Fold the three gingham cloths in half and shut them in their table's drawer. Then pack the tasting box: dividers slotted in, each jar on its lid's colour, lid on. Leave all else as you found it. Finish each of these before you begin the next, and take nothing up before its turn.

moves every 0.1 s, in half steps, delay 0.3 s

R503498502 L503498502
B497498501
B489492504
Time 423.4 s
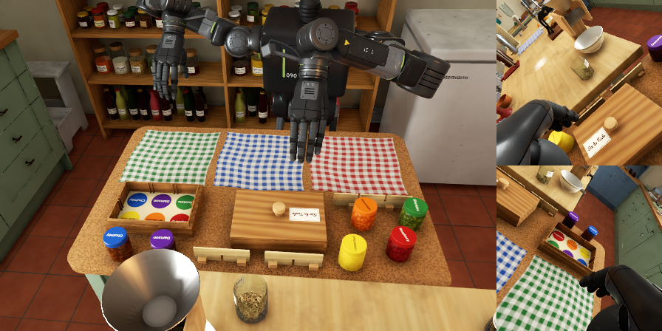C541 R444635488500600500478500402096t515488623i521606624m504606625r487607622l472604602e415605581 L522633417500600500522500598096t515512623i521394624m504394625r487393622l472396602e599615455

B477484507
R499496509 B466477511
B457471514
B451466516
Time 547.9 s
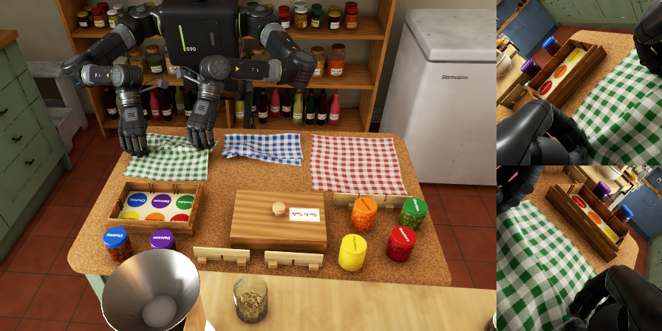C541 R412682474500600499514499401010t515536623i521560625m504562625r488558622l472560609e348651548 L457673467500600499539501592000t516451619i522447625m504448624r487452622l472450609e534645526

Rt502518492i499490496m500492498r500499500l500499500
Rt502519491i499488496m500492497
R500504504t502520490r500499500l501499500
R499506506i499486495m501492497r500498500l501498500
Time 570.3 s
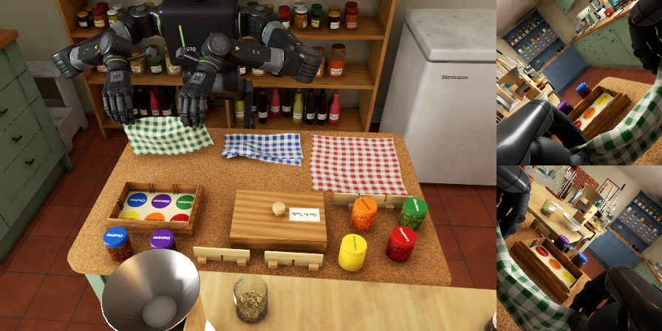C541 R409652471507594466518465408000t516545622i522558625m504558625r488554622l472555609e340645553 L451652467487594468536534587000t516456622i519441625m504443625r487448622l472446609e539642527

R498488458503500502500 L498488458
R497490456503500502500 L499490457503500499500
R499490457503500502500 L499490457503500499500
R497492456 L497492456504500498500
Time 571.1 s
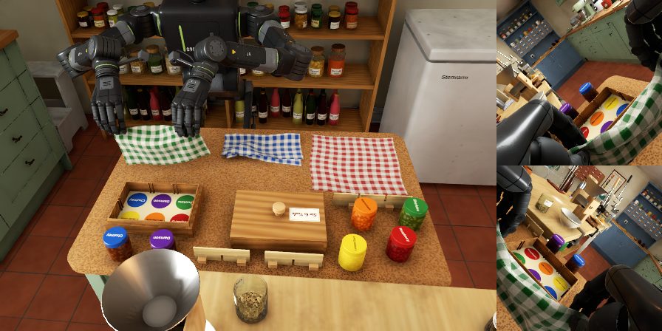C541 R407649455505596472518471406000t516545622i522558625m504558625r488554622l472555609e349640545 L450649451489596474538528588000t516457622i519441625m504443625r487448622l472446609e530637524

R500496474e523484486 L500496474
L500496488
R499496497 L501496498
hold
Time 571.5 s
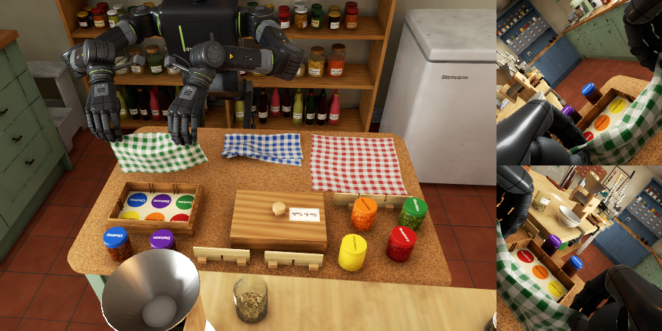C541 R407649447505596474518474405000t516545622i522558625m504558625r488554622l472555609e355638541 L449649442490596476538526589000t516457622i519441625m504444625r487448622l472446609e523635522

hold
R501498503
hold
hold
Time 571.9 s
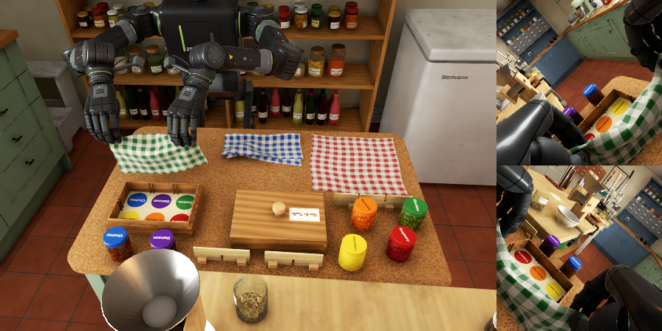C541 R407649445505596474518473405000t516545622i522558625m504558625r488554622l472555609e356637541 L449648441490596475538527589000t516457622i519441625m504444625r487448622l472446609e522635522

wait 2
R501504506502500501500 L502504504501498498500
R502512508 L505512508503498499500
R503520514 L506522513
R503524518502502501500 L508524517502498501500e518512504
R504522524 L507522523
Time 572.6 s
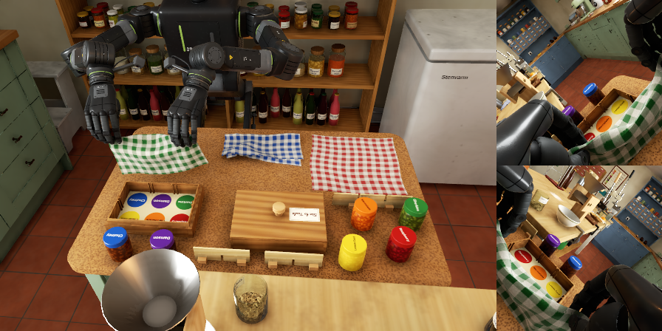C541 R407649446505596474518474405000t516545622i522558625m504558625r488554622l472555609e356637541 L450649441490597476537526589000t516457622i519441625m504444625r487448622l472446609e522635522

R505520526 L506518528500498500500
R503514530498500499500 L507514530
R503510533496500500500 L505512534497500501500
R503506537496500500500 L506508536494500501500
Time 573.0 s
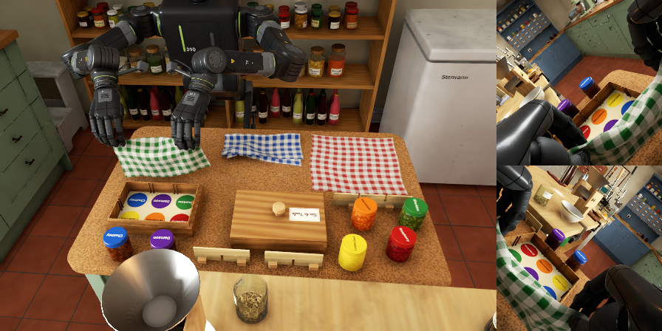C541 R407654449504597475517475405000t516545622i522558625m504558625r488554622l472555609e354639542 L451654444490597476536526590000t516457622i519441625m504444625r487448622l472446609e525637522

R504506538496500500500 L504506538493500503500
R505506541494500499500 L506506539493500503500
R505506541492500497500 L503506540493500503500
R503508540494500499500 L503508540494500501500
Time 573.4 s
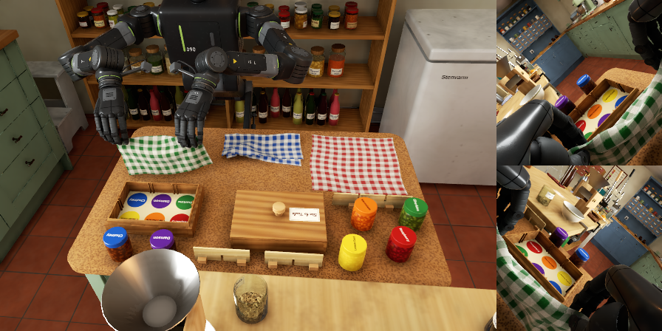C541 R408656455504596473517472405000t516545622i522558625m504558625r488554622l472555609e350642545 L452656450490596474536528589000t516457622i519441625m504444625r487448622l472446609e530640524

R504508538494500499500 L503508540494500501500
R503512537493500500500 L506510536495500504500
R506512536494500499500 L504512535493500503500e523512512
R504514535494500499500 L505514534493500503500
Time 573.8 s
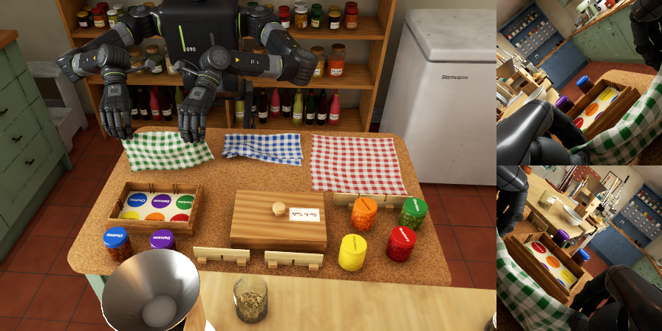C541 R409658462505595468516468407000t516545622i522558625m504558625r488554622l472555609e345646549 L452658457488595470535532588000t516456622i519441625m504443625r487448622l472446609e535643526

R505514534494500499500 L504514535493500503500
R503518533491500499500 L505518534493500503500
R503518533491500499500 L505518534493500503500
R503520533494500499500e483514520 L503520533493500503500
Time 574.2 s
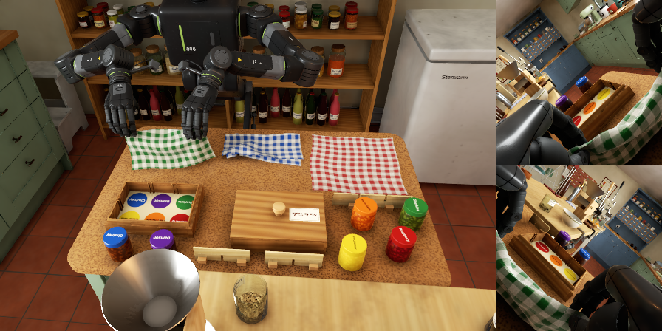C541 R409660468506593464516464408000t516545622i522558625m504558625r488554622l472555609e342649552 L453660463486593466535537586000t516456622i519441625m504443625r487448622l472446609e539645528

R503520533494500499500 L503520533493500503500
R504520531494500499500 L503522533493500503500
R504520531493500500500 L505520529494500501500
R504522531493498500500 L503522530494500501500
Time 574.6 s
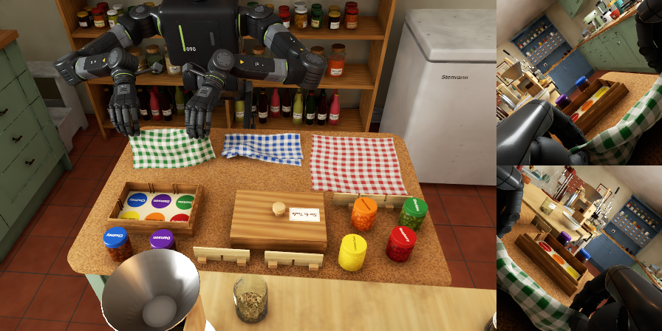C541 R410664474507591460516459410000t516545622i522558625m504558625r488554622l472555609e339652556 L454664469484591462534541585000t516456622i519441625m504443625r487448622l472446609e543649531

R504524528494500499500 L504522528493500503500
R502526527494500499500 L504526528493500503500
R505524526494500499500 L505526526493500503500
R504524528494500499500 L504524528
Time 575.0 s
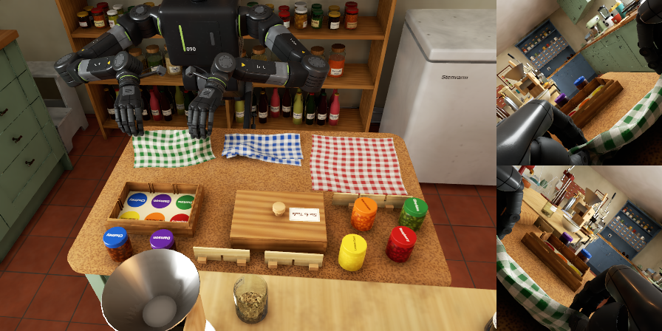C541 R411669479507589455516455412000t516545622i522558625m504558625r488554622l472555609e336656560 L454669474483589458533545583000t516456622i519441625m504443625r487448622l472446609e546653533

R504524528 L504524528497500501500e511514512
R503522530 L504520528e510510511
R504520531 L503520530e511510509
R503518533 L503516533
